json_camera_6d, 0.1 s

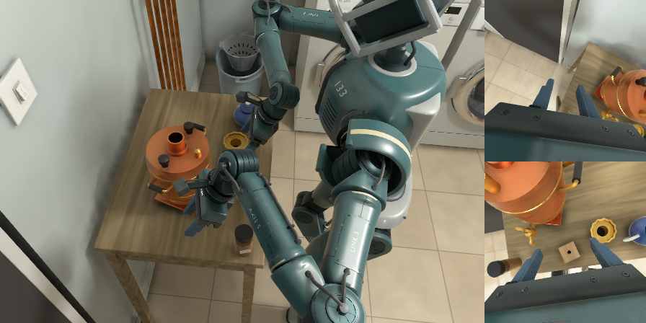R 6 -55 1171, -48 52 71, 7 -78 62, 91. L -113 129 890, -51 58 64, -12 -78 62, 44. Base. Camera 1074, 2 -62 -79
{"right": {"position": [0.006, -0.055, 1.171], "rotation": [-0.877, -0.346, -0.333, 0.072, -0.781, 0.621], "gripper": 0.091}, "left": {"position": [-0.113, 0.129, 0.890], "rotation": [-0.854, -0.237, -0.464, -0.120, -0.778, 0.617], "gripper": 0.044}, "base": [0.000, 0.000, 0.000]}

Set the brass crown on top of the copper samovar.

{"right": {"position": [0.014, -0.084, 1.209], "rotation": [-0.877, -0.244, -0.414, -0.075, -0.781, 0.620], "gripper": 0.099}, "left": {"position": [-0.112, 0.129, 0.890], "rotation": [-0.853, -0.237, -0.464, -0.120, -0.777, 0.618], "gripper": 0.044}, "base": [0.000, 0.000, 0.000]}
